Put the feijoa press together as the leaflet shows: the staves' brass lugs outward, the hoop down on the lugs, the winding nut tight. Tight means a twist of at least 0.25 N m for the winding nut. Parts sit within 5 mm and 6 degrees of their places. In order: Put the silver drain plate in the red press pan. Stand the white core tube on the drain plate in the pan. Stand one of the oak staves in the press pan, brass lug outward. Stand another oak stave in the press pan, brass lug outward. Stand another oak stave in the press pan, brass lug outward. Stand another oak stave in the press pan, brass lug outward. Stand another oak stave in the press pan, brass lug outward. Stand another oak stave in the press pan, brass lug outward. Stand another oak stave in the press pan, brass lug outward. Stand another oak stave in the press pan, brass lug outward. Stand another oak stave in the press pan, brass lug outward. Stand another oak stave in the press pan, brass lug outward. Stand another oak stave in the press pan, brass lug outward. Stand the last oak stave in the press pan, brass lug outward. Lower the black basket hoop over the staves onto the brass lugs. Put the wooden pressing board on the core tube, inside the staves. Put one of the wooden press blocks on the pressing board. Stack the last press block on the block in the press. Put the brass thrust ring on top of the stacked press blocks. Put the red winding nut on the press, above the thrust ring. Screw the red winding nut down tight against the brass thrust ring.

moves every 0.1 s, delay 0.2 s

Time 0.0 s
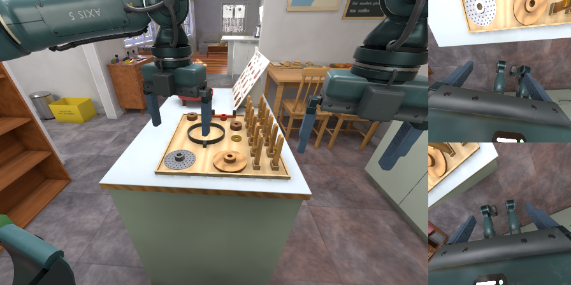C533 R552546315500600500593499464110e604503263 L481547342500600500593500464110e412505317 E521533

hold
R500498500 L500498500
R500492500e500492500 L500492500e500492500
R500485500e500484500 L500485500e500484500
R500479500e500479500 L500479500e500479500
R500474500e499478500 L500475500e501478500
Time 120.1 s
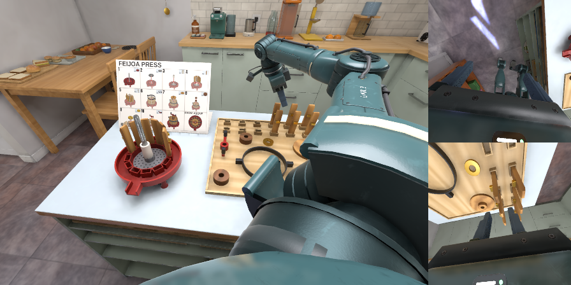C541 R568586414542591496510500599036e572536348 L390545253500600500565500576110e391503180 E450541

R498503501502500520500
R498510500502500514500
R500515500501501509500
R500515500
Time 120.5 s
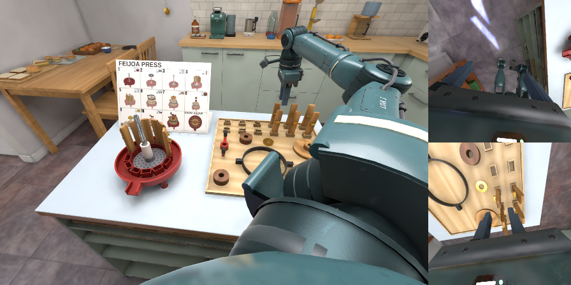C541 R567587414507600499510500599036e580540343 L390545253500600500565500576110e391503180 E450541

R500512500
R500507500
R500502500
hold
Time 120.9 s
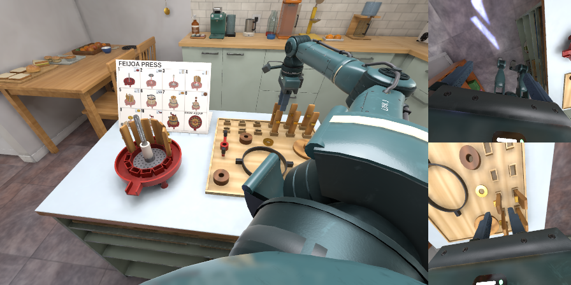C541 R567592414502600500511500599036e582541341 L390545253500600500565500576110e391503180 E450541

hold
R499506500
R498513500500500501500
R498520500
R499524500
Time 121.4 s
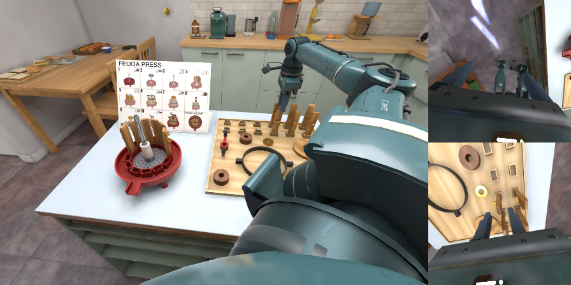C541 R567594414502600500511500599036e582541341 L390545253500600500565500576110e391503180 E450541

R499520500
R500512500
R500505500
R500501500
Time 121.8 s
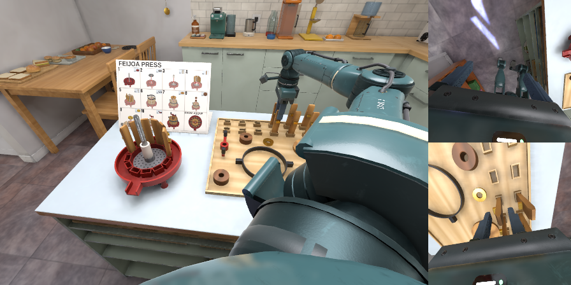C541 R566603414501600500511500599036e582541341 L390545253500600500565500576110e391503180 E450541

hold
hold
R500500500500500500471
hold
hold
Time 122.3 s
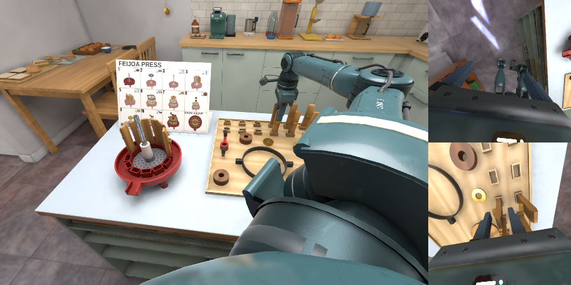C541 R566604414501600500511500599035e582541341 L390545253500600500565500576110e391503180 E450541

hold
hold
hold
hold
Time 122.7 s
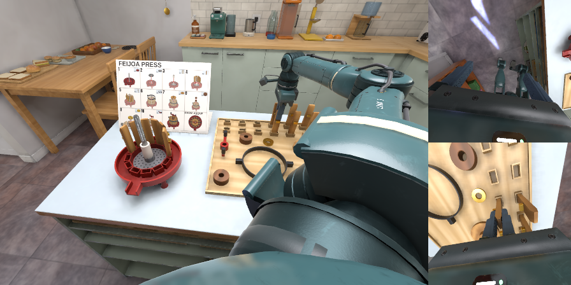C541 R566604414501600500511500599011e582541341 L390545253500600500565500576110e391503180 E450541

hold
R500493500
R500484500
R500473500
R499466499
R492467496500502500500
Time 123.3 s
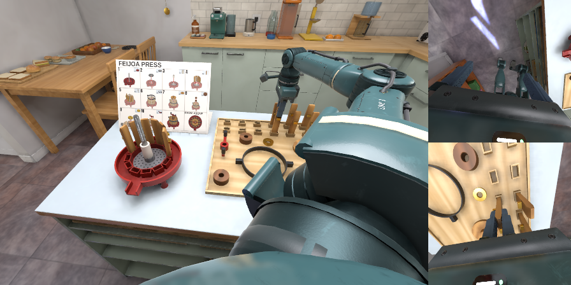C541 R566599414501600500511500599011e582541341 L390545253500600500565500576110e391503180 E450541

R483471493500505500500
R468475488500509499500
R455478483500512500500
R448480480500514500500
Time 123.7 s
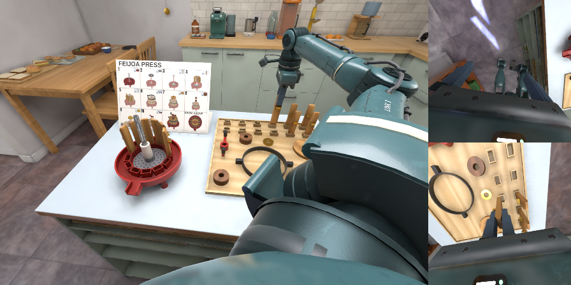C541 R561585412501600500517500599011e582541341 L390545253500600500565500576110e391503180 E450541

R446480479499515500500
R446481479499515501500
R446481479500514501500
R446481480500514500500e481485512 Le501500500
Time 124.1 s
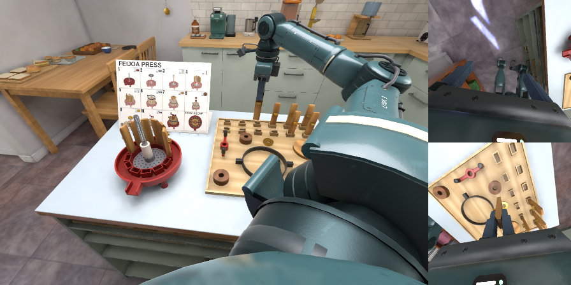C541 R538576404501600500537499593011e580539343 L390545253500600500565500576110e391503180 E450541

R446481480499515500500
R447480480500516501500
R447482479500515501500
R447481479500515501500
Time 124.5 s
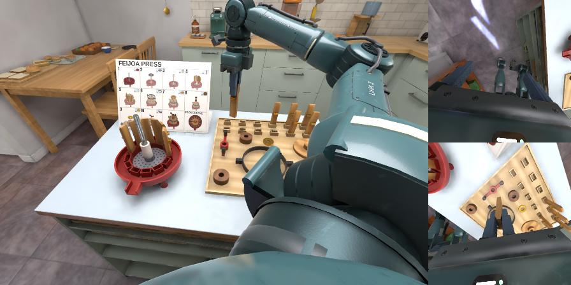C541 R514567395501600500557499582011e571532348 L390544253500600500565500576110e391502180 E450541

R446480479500515500500e463476510
R446480480500515500500e462475507
R447481480500515501500e460477505
R447482480500515501500
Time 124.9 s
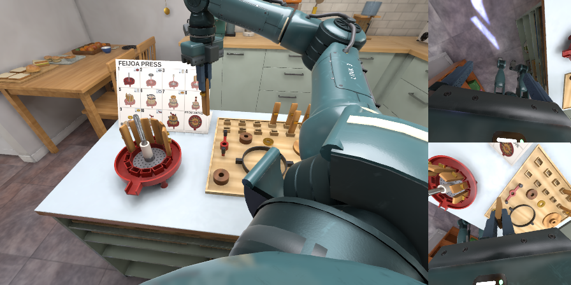C541 R490558385502600501574499567011e557523353 L390544253500600500565500576110e391502180 E450541

R447481480500515500500
R446480479500514500500
R446481479500514501500
R447481480500515501500e450482488
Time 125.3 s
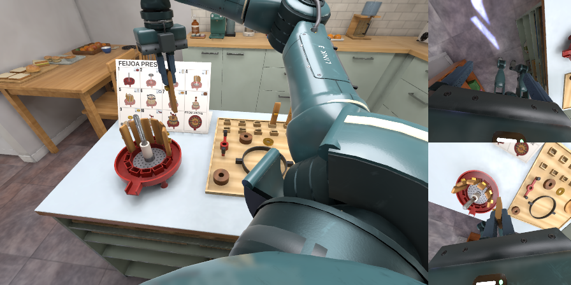C541 R466550377501600500587499549011e538513355 L390544253500600500565500576110e391502180 E450541

R448482480500515500500e449483483
R451488481501513500500e452489482
R457497483501511500500e458496483
R467511488500509501500
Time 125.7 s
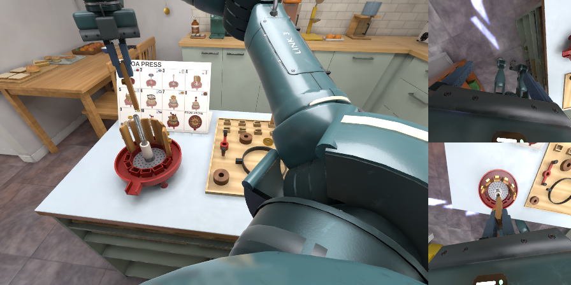C541 R442542368501600500596499528011e515506350 L390544253500600500565500576110e391502180 E450541

R475525492500507501500
R485541495500504501500
R492553497500502500500
R498557500500501500500e504521511
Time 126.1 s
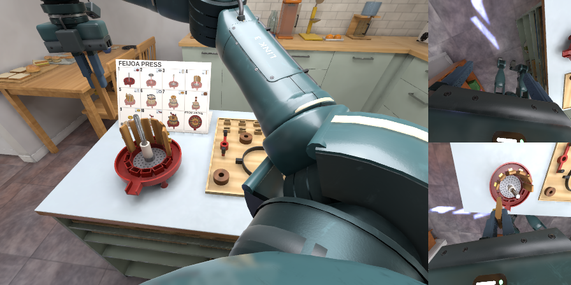C541 R429549363501600500599499516011e500507345 L390544253500600500565500576110e391502180 E450541

R500556500e504519509
R500547500
R500537500
R500524500
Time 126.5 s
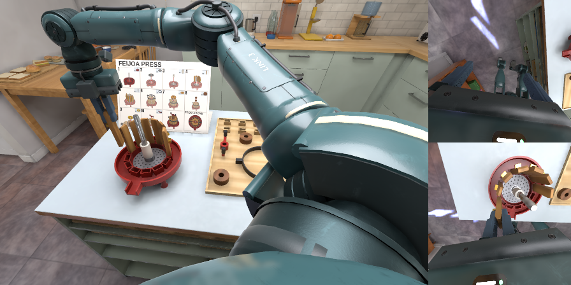C541 R428574362501600501599499514011e501516349 L390544253500600500565500576110e391502180 E450541

R500514500
R500507500
hold
hold
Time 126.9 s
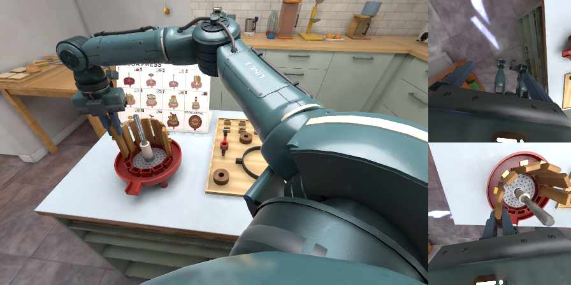C541 R428584362501600501599499514011e501522351 L390544253500600500565500576110e391502180 E450541

hold
R500501501500501501500
R500503502
R501506502
R500509501
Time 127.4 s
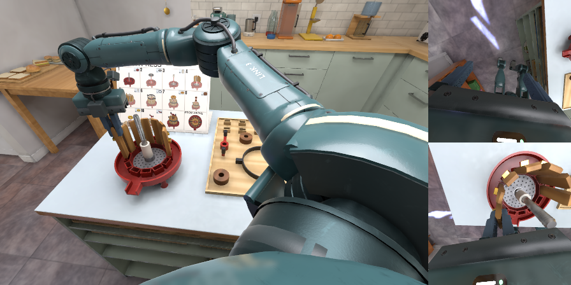C541 R428584363500600501599500514011e501522351 L390544253500600500565500576110e391502180 E450541

R500512500
R500513499
R500510500
R500507500
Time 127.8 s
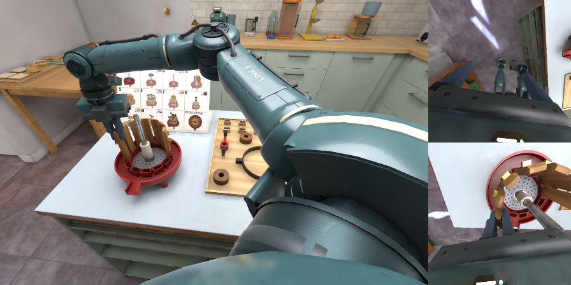C541 R428589363500600501599500514011e501524351 L390544253500600500565500576110e391502180 E450541

R500504500
hold
hold
R500500500500500500511
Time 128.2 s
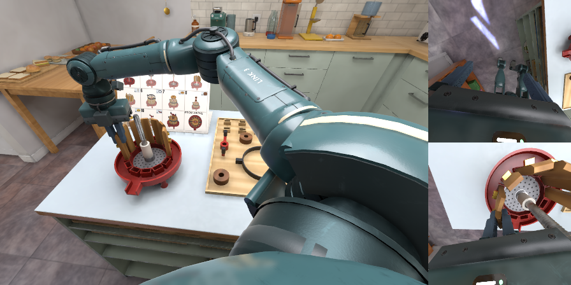C541 R428591363500600501599500514011e501526352 L390544253500600500565500576110e391502180 E450541

hold
hold
hold
hold
hold
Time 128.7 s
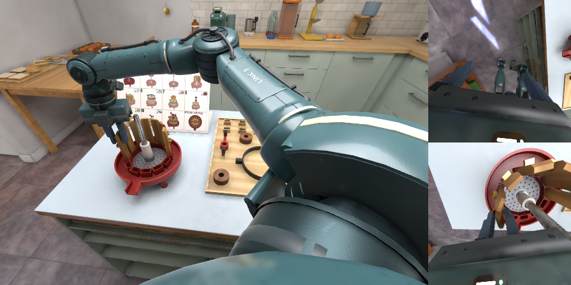C541 R428591363500600501599500514022e501526352 L390544253500600500565500576110e391502180 E450541

R500493500500500500528e501494499
R500483500e501489498
R500469500e501485497
R500456500e501480495
R500450500
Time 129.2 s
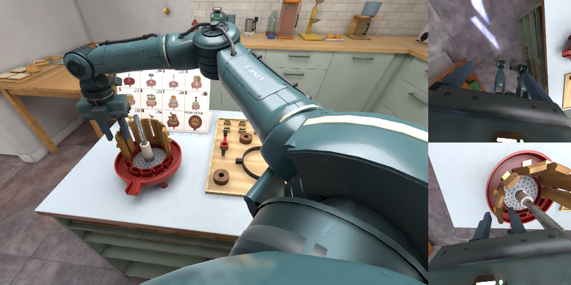C541 R428586363500600501599500514042e501524351 L390544253500600500565500576110e391502180 E450541

R503451500
R509459504500498500500
R517471508500495499500
R531484514500492499500
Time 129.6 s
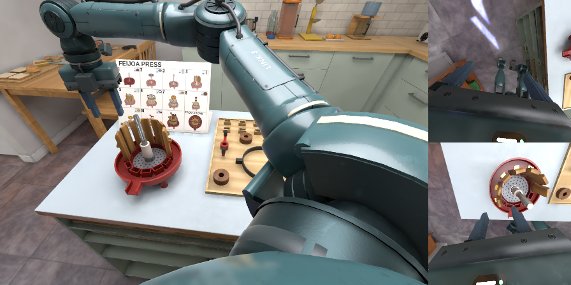C541 R429565363500600501599500514050e502515349 L390544253500600500565500576110e391502180 E450541

R542495520500489499500e539496511
R549504523500486499500
R552509524500485499500
R554512525500486499500
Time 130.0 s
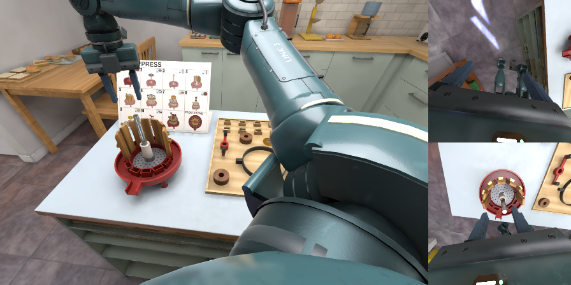C541 R443559370501600501596499528050e513512352 L390544253500600500565500576110e391502180 E450541

R554512525501486498500
R553512525501486498500
R553512525500486498500e542512499
R553512525500485499500e542512496
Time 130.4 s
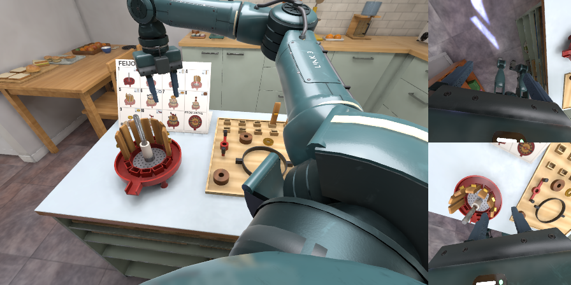C541 R467564381503600502587497549050e534517356 L390544253500600500565500576110e391502180 E450541

R554511525501485499500e539514495
R554512525501486499500e535516494
R553512525501486499500e533517492
R553512525501485498500e529515491
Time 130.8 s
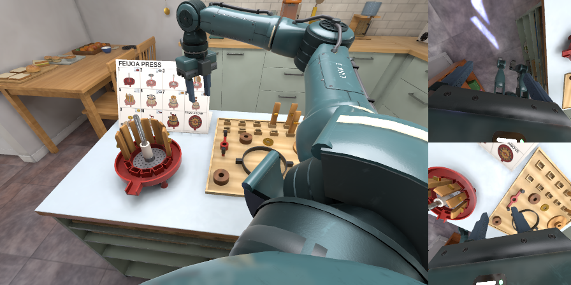C541 R491570392503600503574495567050e553524355 L390544253500600500565500576110e391502180 E450541

R553511525501485498500
R553511525501485499500
R553512525501485499500
R553513525501486499500
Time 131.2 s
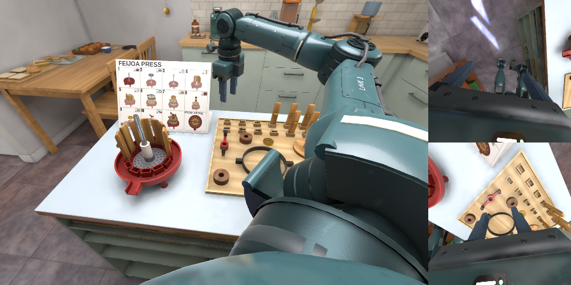C541 R515575403504600505557494582050e567530351 L390544253500600500565500576110e391502180 E450541

R553512525501486499500
R553511525502485499500
R552512525502485499500
R550512524501486499500
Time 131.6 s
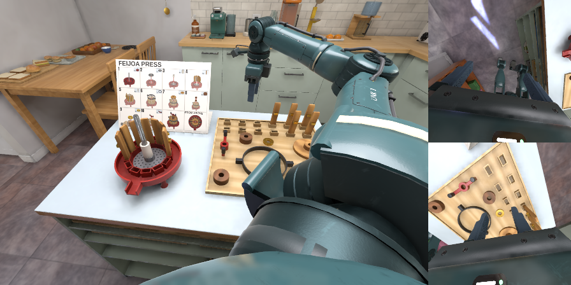C541 R539580414503600507538492592050e575536347 L390544253500600500565500576110e391502180 E450541

R547511523501486499500
R539511519502488500500
R529512515502492500500
R516517509501495499500
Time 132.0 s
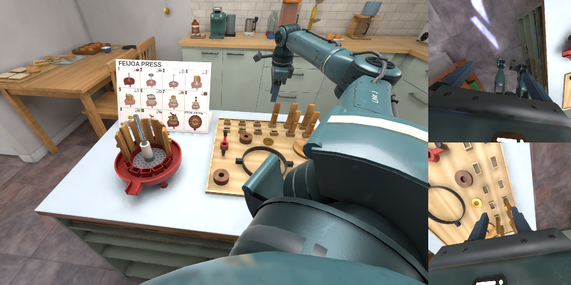C541 R561586424502600509518491598050e576537346 L390544253500600500565500576110e391502180 E450541

R505524504
R501529502
R500531501
R499524500
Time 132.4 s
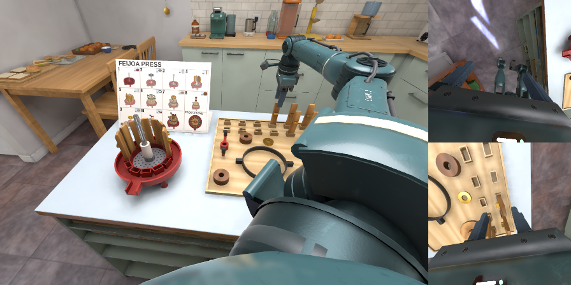C541 R568594427502599510511490599050e575538347 L390544253500600500565500576110e391502180 E450541

R499515500
R499506500
hold
hold
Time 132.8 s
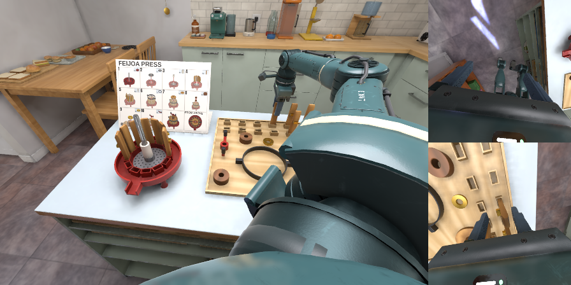C541 R567604427503599510512490599050e574539347 L390544253500600500565500576110e391502180 E450541

hold
R501500500500500500460
R502500500500500500460
R502500500500500500461
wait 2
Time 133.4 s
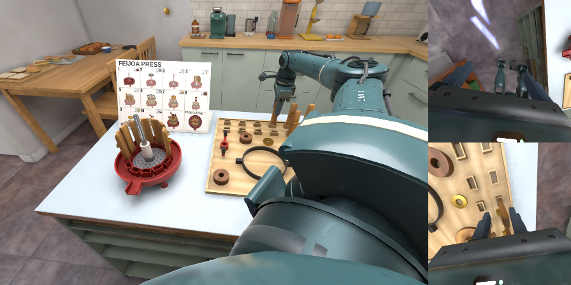C541 R568604427502599510512489599036e574539347 L390544253500600500565500576110e391502180 E450541

hold
hold
hold
R500494499
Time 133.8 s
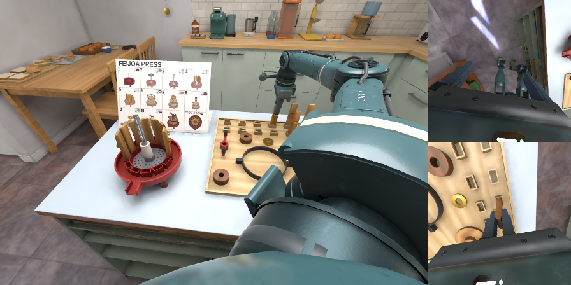C541 R568604427502599510512489599011e574539347 L390544253500600500565500576110e391502180 E450541

R500485498
R500474497
R499467496
R493467494500501500500
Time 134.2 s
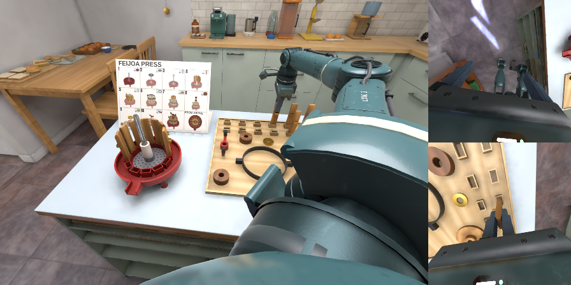C541 R568601426502599510511489599011e575539346 L390544253500600500565500576110e391502180 E450541

R485471490499503500500
R472475484499505500500
R460478478499507500500
R453480475499508501500
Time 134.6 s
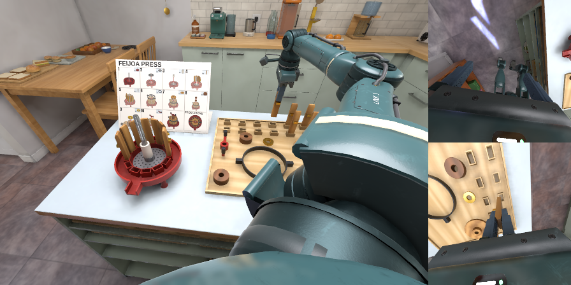C541 R564587424502599510514490599011e578538345 L390544253500600500565500576110e391502180 E450541

R451482474498508501500
R450483473498508501500
R449483473498508500500
R449482474498508500500
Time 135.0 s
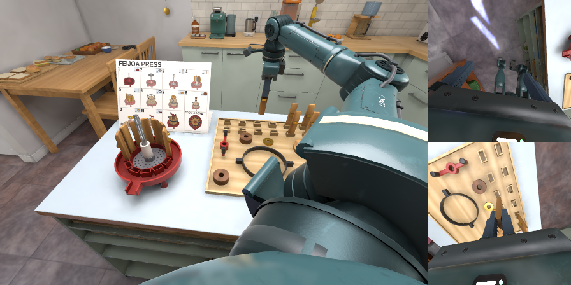C541 R545577413503600509525491596011e579538344 L390544253500600500565500576110e391502180 E450541

R450482474498508501500
R450482474499508501500e482488509
R450482474499508501500e479484510
R450481474499508501500
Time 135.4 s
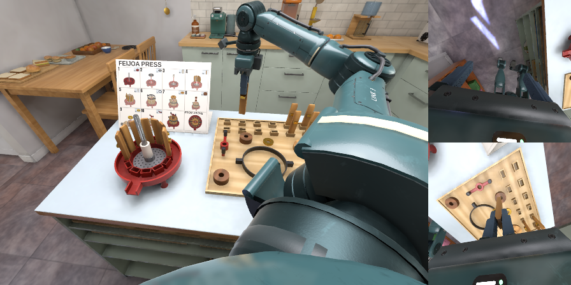C541 R523569402504600506537493593011e573535348 L390544253500600500565500576110e391502180 E450541

R451482474498508501500
R451483474498508501500
R450482474499509501500
R450482474499509501500e465481506
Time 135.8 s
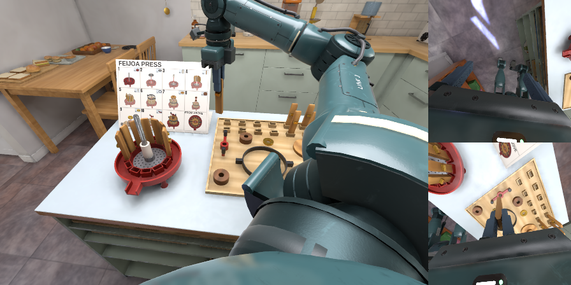C541 R501561391503600505548494588011e562528353 L390544253500600500565500576110e391502180 E450541

R451482474499508501500
R451481474499508501500
R450482474499508501500
R450482475499508501500
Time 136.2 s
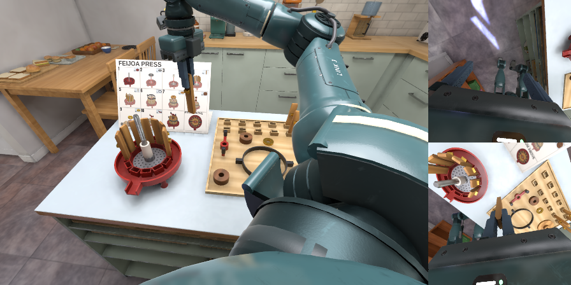C541 R479553379503600503559496581011e546520356 L390544253500600500565500576110e391502180 E450541

R451482475499508501500e456482493
R451483474499508501500e455482489
R452484475500508501500e456485486
R457492478500507501500e461490486
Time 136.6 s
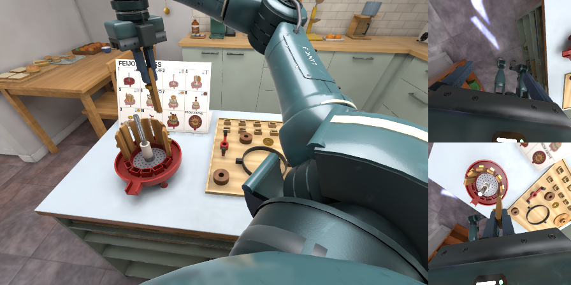C541 R456545368503600501569498573011e526513354 L390544253500600500565500576110e391502180 E450541

R464502481499506501500
R472516486499505501500
R479529490500503501500
R488543495500502501500
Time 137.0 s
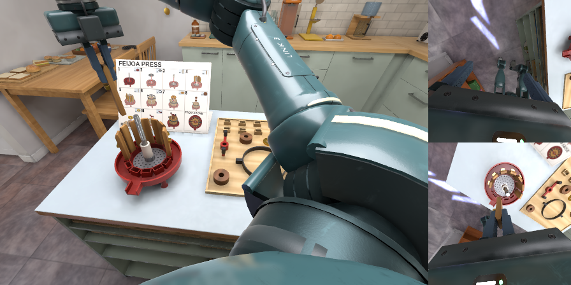C541 R437542358502600500576499565011e508508349 L390544253500600500565500576110e391502180 E450541

R494553498
R498556500e505522509
R500553500e504521508
R500544500e504519506
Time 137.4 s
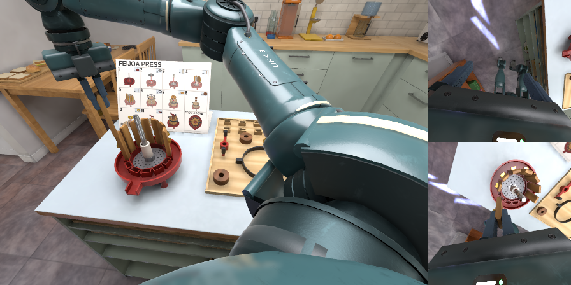C541 R431560355501600500579499562011e504516351 L390544253500600500565500576110e391502180 E450541

R500535500e502515504
R500524500e501509502
R500513500
R500506500
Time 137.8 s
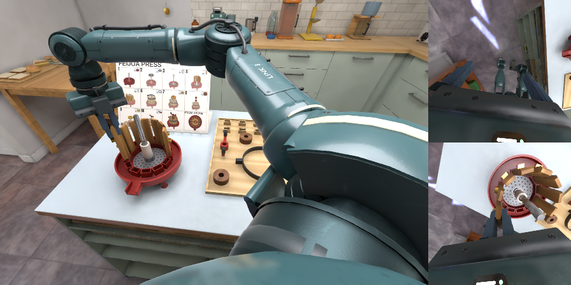C541 R431580355501600500579500562011e506525353 L390544253500600500565500576110e391502180 E450541

hold
hold
hold
R500501500500501500500
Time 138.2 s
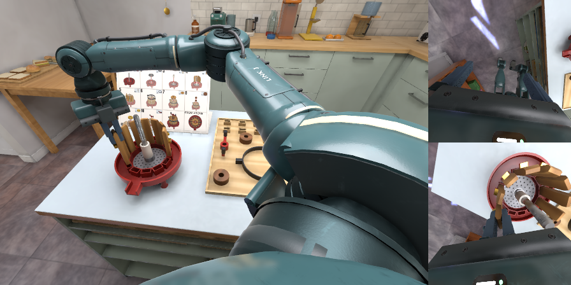C541 R431584355501600500579500562011e506526353 L390544253500600500565500576110e391502180 E450541

R501504500
R501507500
R500509500
R500511500
R500513499
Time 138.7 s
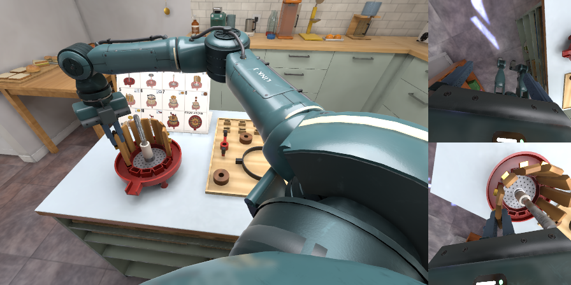C541 R431585355501600500579500561011e506527354 L390544253500600500565500576110e391502180 E450541

R500512500
R500508500
R500504500
hold
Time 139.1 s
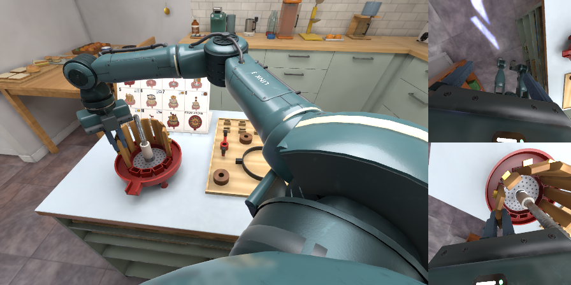C541 R431591355501600500579500561011e505529354 L390544253500600500565500576110e391502180 E450541

hold
R500500500500500500511
hold
hold
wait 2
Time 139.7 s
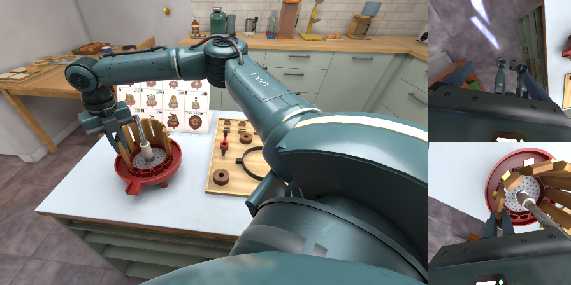C541 R431592355501600500579500561011e505530354 L390544253500600500565500576110e391502180 E450541

hold
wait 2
R500493500500500500514
R500484500
R500471500
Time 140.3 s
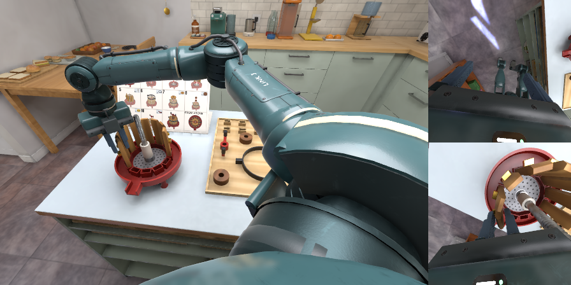C541 R431592355501600500579500561022e505530354 L390544253500600500565500576110e391502180 E450541

R500461500e502482497
R501459500e502480496
R503463501e502482496
R511471504500498500500
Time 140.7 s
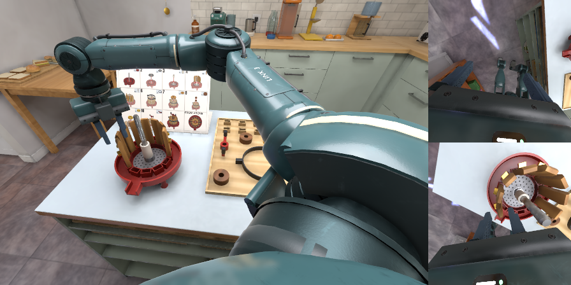C541 R431580355500600500579500561036e506525353 L390544253500600500565500576110e391502180 E450541

R521479508500496500500
R535490514500495500500
R547499518500493499500
R552504521500492500500
